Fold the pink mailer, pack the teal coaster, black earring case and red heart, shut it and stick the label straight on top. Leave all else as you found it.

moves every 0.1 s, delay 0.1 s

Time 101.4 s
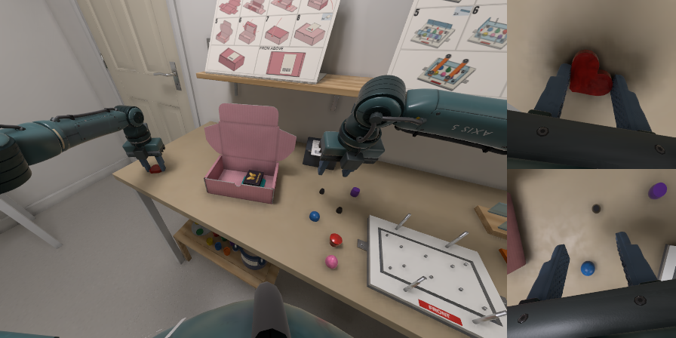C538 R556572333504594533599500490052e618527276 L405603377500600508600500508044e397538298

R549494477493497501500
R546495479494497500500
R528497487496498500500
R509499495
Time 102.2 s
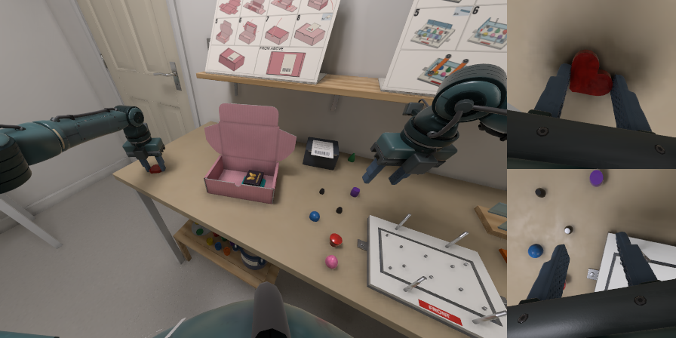C538 R574570325502597525600500494052e627531261 L405603377500600508600500508044e397538298

L504466499e500481498
L516461493500503500500
L529467487500505500500
L537473484500506500500
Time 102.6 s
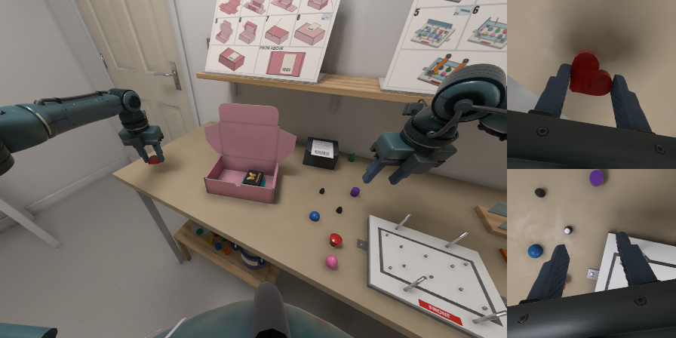C538 R574570325502597525600500494052e627531261 L410590375500600509600500505044e396532297

L541477482500506500500
L544481481500507500500
L545485480499507500500e504487499
L547489480499507500500e507489502
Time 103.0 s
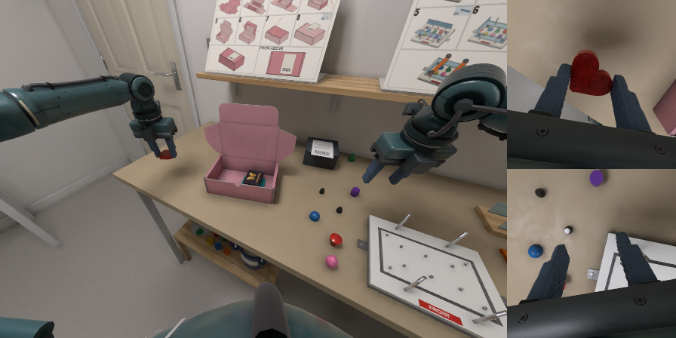C538 R574570325502597525600500494052e627531261 L429580367500600509600500495044e395526294

L547493480500507500500e509491504
L547496480500506499500e511493506
L548497480499506499500e514493508
L548499480500507500500e516494509
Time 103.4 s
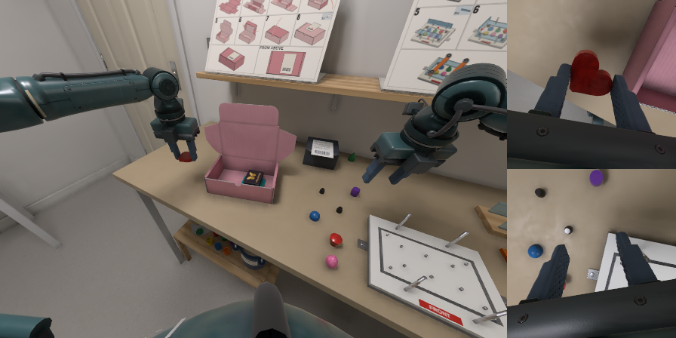C538 R574570325502597525600500494052e627531261 L449577358501600509599500486044e399522296

L547501480500507500500e518495510
L547501480500506500500e521494510
L544501481500506499500
L528501488
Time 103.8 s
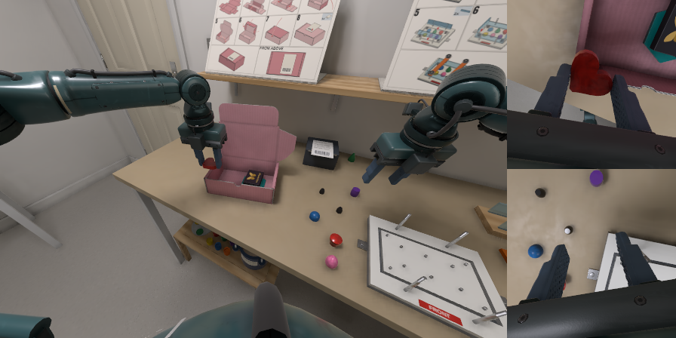C538 R574570325502597525600500494052e627530261 L470577350502600509597501476044e407519300

hold
L500500500499500500500
hold
L500500500
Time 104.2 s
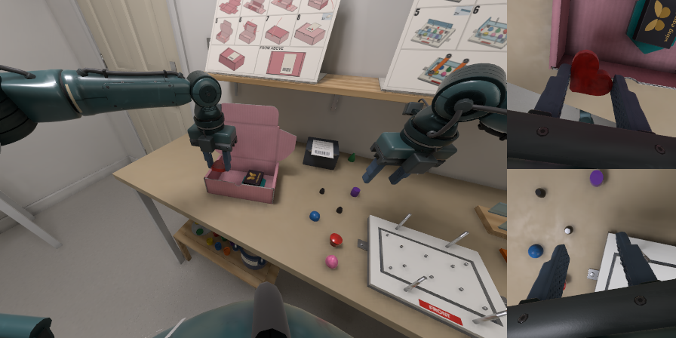C538 R574570325502597525600500494052e627531261 L475577348502600508597500474044e410518302

hold
hold
hold
L499500500
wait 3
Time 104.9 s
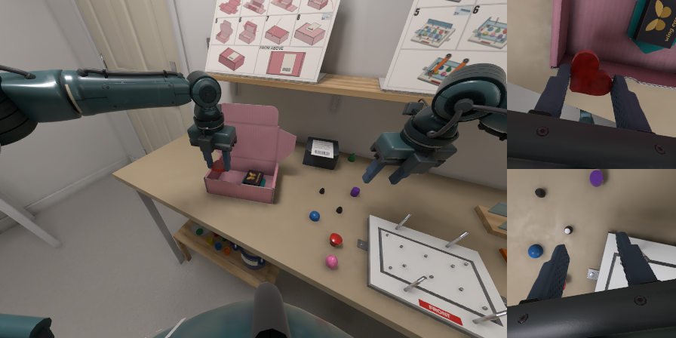C538 R574570325502597525600500494052e627531261 L475577348502600508597500474044e410519302

L505506518500498500500
L510513534500497500500
L510524533500497500500
L506531522501498500500
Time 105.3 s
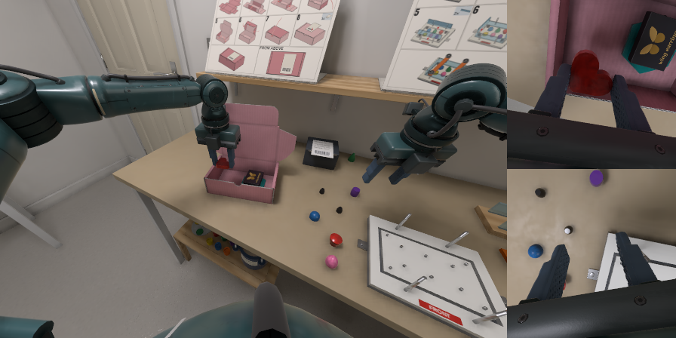C538 R574570325502597525600500494052e627530261 L477581356502600507597500477044e415521305

L503538512e509516507
L502540506e507516506
L500534503e503515504
L500524501500499500510
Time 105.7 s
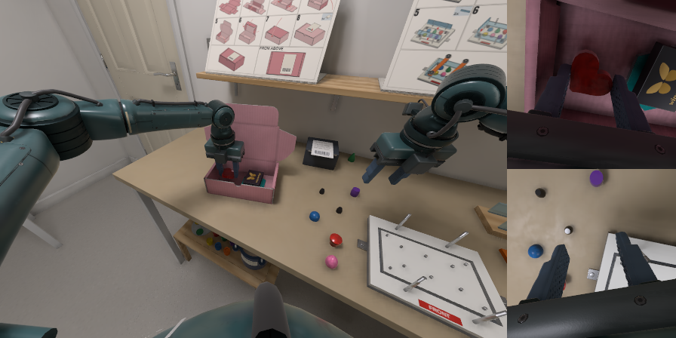C538 R574570325502597525600500494052e627531261 L478599361502600508598500478044e421530309

L500512500
hold
hold
hold
hold
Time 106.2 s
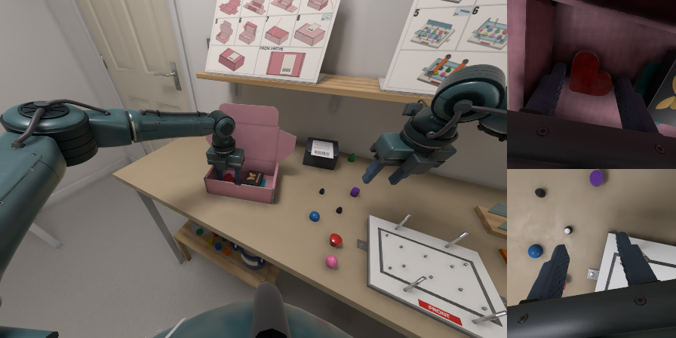C538 R574570325502597525600500494052e627531261 L478603362502600508598500479054e421532309

R484497512502495497504 L500483500
R467494523503490495510 L500466500
R460492527503487494500e473486539 L500458501
R461493527503487494506e471486536 L499460501501501500504
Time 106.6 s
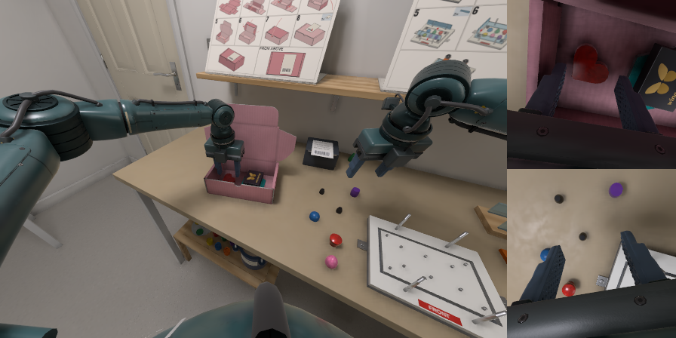C538 R565569331504596528600495504062e623529268 L478593362502600508598500479054e421529309

R461493527503488494500e468488535 L492464503503507501500
R461492528504488493504e466487532 L482469506506512502508
R461492528504487493500 L474473509509518502500
R461492527503487494500 L470475511512522503507e471489484
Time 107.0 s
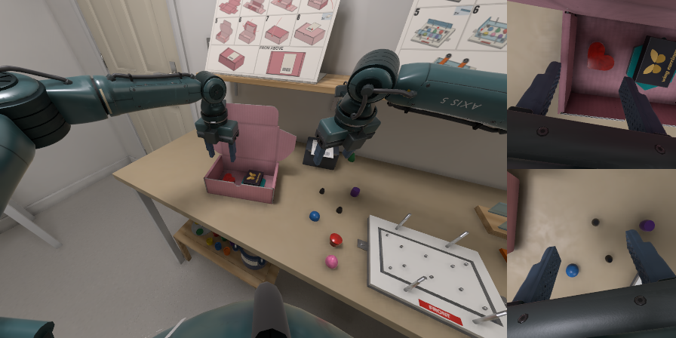C538 R547565343507594534596484522072e609522283 L473578363501599515594504467064e417522306

R461493526503488494500 L468476512513523503500e470491483
R464494524503489495500 L468476512512523503500e470495482
R477496516502493497500 L468477512512524503500e471498481
R493499506501497499500 L471478511512522503500e473501482
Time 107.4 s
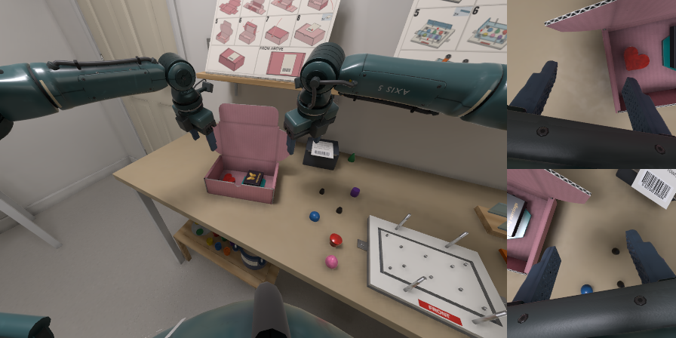C538 R531563354509592539590476537072e593519294 L459567369505595532577517438071e405518299

L482486506508513502500
R501500499 L494495502503505501500
hold
R500500500
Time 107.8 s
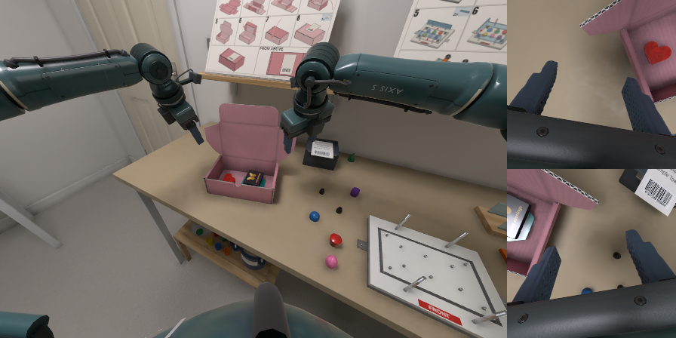C538 R531563354509592539589475538072e591519295 L453562371509591540565525428071e397519293

hold
hold
R496504511500500500497 L509505510500500500497
R491509522 L518509520500500500495
R490512527 L522512524
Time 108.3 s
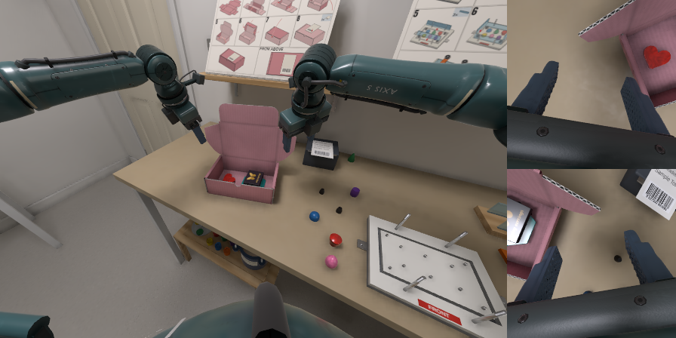C538 R529564358509592539589475538069e590519296 L455564374509591540565525428066e399519295

R490510525501501500483 L520509522500500500486
R494505516 L512505514
R498502507500500500478 L504502506500500500481
R499500498 L500500498
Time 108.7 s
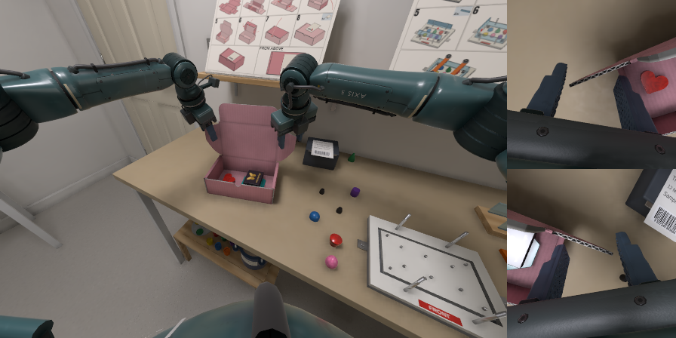C538 R526567366509591539589475537048e582522299 L462567381509592539565525428048e408521302

R497499492500500500484 L499499492500499500484
R494500488501502501500 L499500487500497499500
R489500486501505503487 L504501483500495497488
R486501485501510505500 L507501481499491495500e492495493
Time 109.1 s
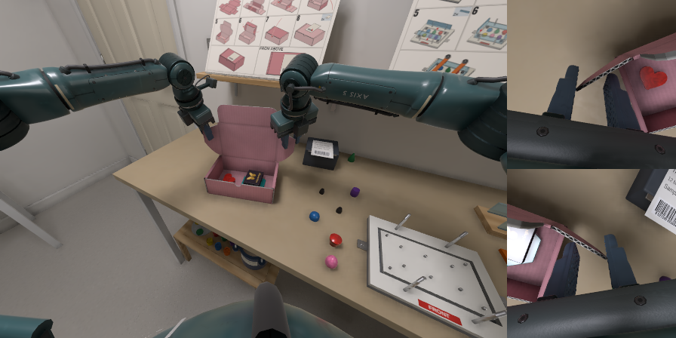C538 R526567363510591540591475535025e583522299 L460567378508591540568525431025e406521301

R483501487502514507491 L510501480498486493490e495495495
R482501490502517508500 L511500481497480491492e496496496
R482500493502519508495 L511500483497476490496e498495497
R483500496502518508500 L512500487498475489500e502494499
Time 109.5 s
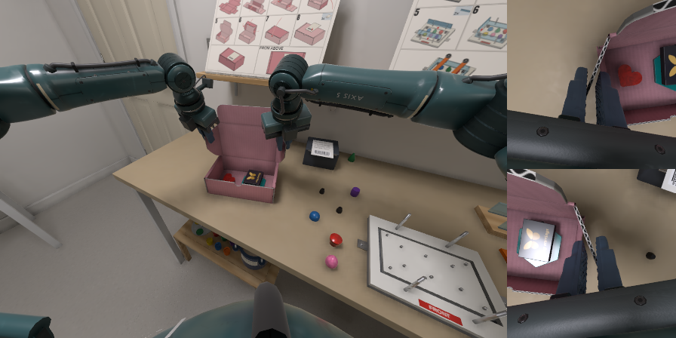C538 R518567357509591539599486509006e579521300 L465567369509591539587512453007e403518298

R486500498503517508500 L513501491499475489493
R489502497505516507500 L509503492502479491500
R493503495509514505500 L504506492507484493500
R495507491513510502500 L499510490514491495500
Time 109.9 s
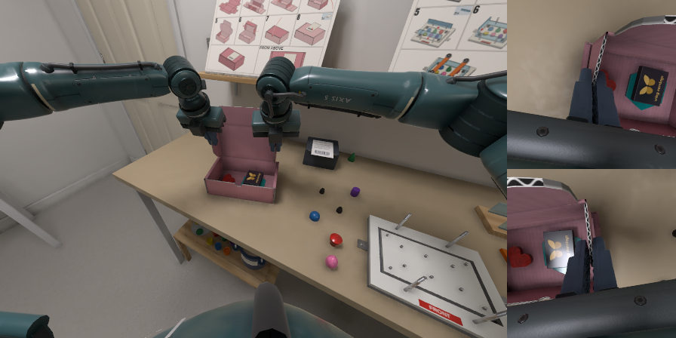C538 R513568355510589544599496485005e577521301 L469567366508588546598500483002e402517297

R496510488516507500495 L497513488519497495500
R496512488518503498500 L496516488521500495500
R497513488518500497500 L496518488522500495500
R497516489517500496500 L498519489522500495500
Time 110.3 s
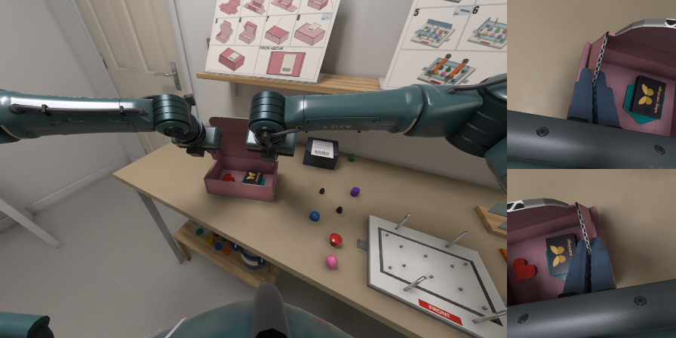C538 R512573350514574565598501478003e578521301 L467572361512568573599498485002e392523291

R497516490516500495511 L498520490520501496500
R498513492 L498515494511504499500
R500509493498500499522 L498509498503506502500
R502511489492500501500 L496505500499507505500
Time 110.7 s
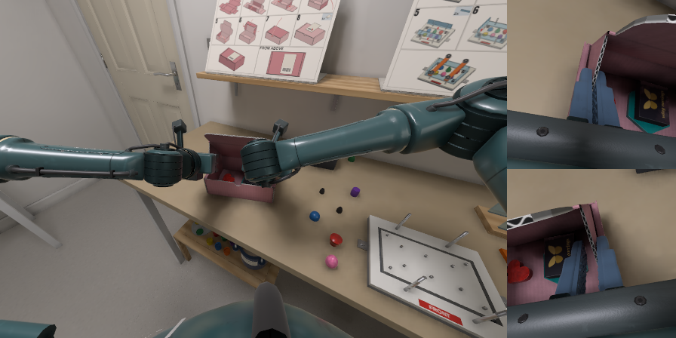C538 R511578347517564575598501478017e575522302 L467577358517550585598498481002e388531289

R505513484492501502510 L495504501499507505500e493495492
R520499481497509507500 L496504501498505504500
R533480481503517512506
R532466489502524517500 L498504500498500501500
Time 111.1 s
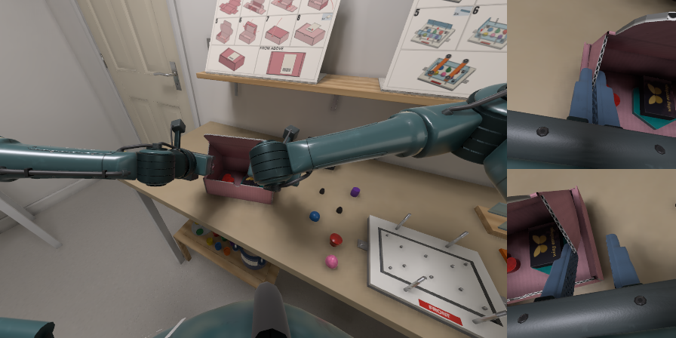C538 R516579339517570569595507470040e579524301 L467577358523550583596503472002e386530286

R529457500499531520500 L491505504
R525451511497534522500
R523448520497536522505
R500502499500499499500 L500500500500500500500
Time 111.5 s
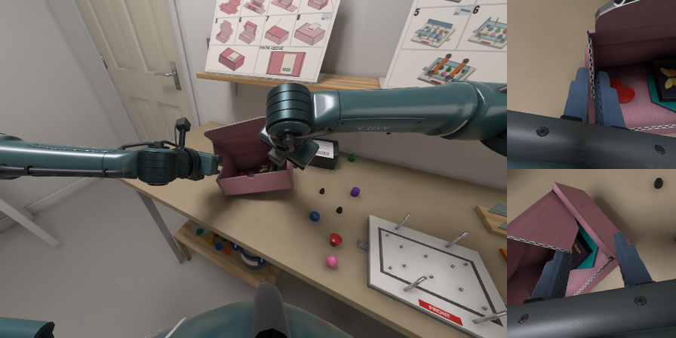C538 R520561341517580557568533434058e585519297 L473574356531549582594498466012e387529287

R501506497502495496500 L499502500
R502496500501503503500 L499500500
hold
hold
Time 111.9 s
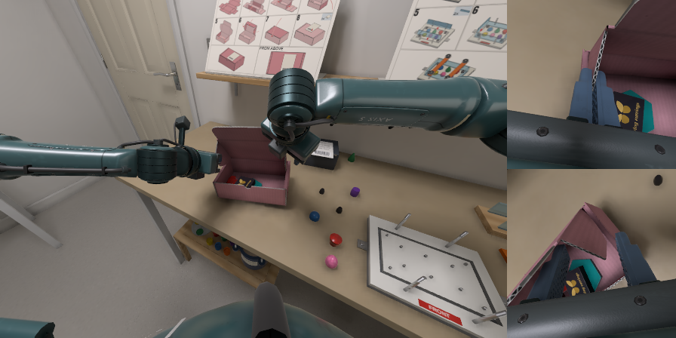C538 R521562341516579559572531438051e586520297 L473574355531550581594497466002e386530287

R501504499500493493500 L500501500501500503500
R502507498500485486496 L502501500501500504500
R502508498500484485500 L502501501
R502507498500486486500 L501501501500500503500
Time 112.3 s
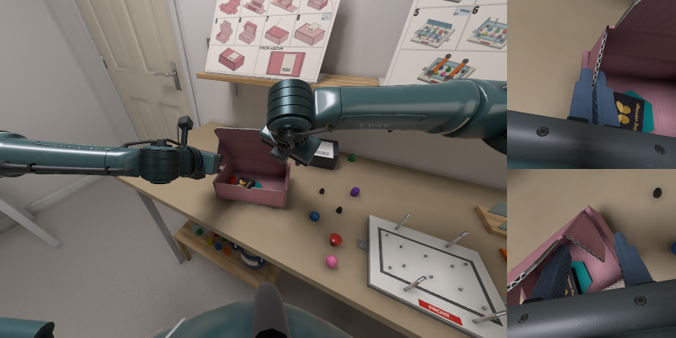C538 R521564340518576562583521449047e586520297 L474574355529550582594501466002e388529288

R501506498501487487500 L501501501500500503500
R501506498500486488497 L502500501
R501506498500486487500 L502500501501500502500e504495503
R501506498501486486500 L502500501500500502500
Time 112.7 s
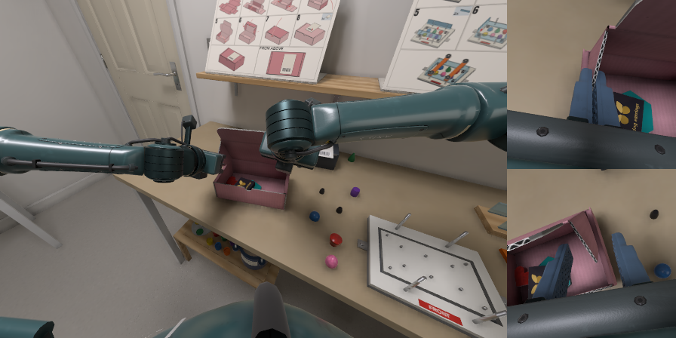C538 R522567339519572566595504468044e586519297 L475574355527551581594504466002e389528290

R501506498501485486500 L502500501500500502500
R500507499501487488492 L501500501500500502500
R501511503504496496500
R502515508506505505490
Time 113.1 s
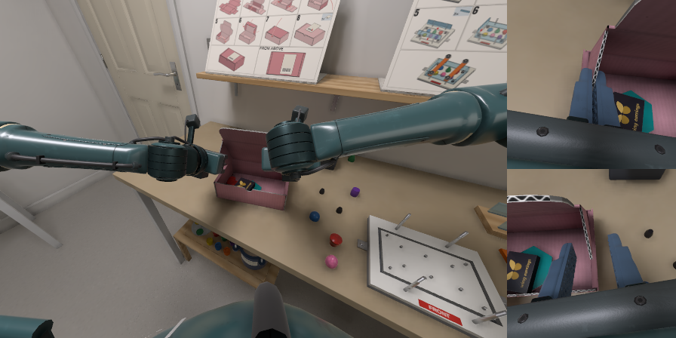C538 R522570339519567572598487487036e586517297 L475574356526552581594507466002e391526291

R503515510505506506500
R503511510504503503500 L501501500
R502505506
hold
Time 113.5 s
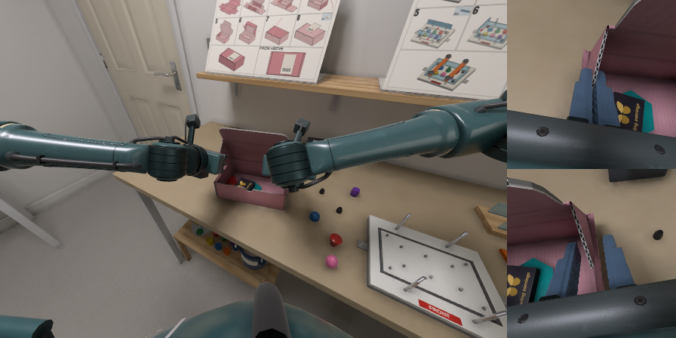C538 R523576342519563575598494480026e586522298 L475574356526552581594507466002e391526291

hold
R500500500
R500500500500500500474 L501500500500500500516
hold
hold
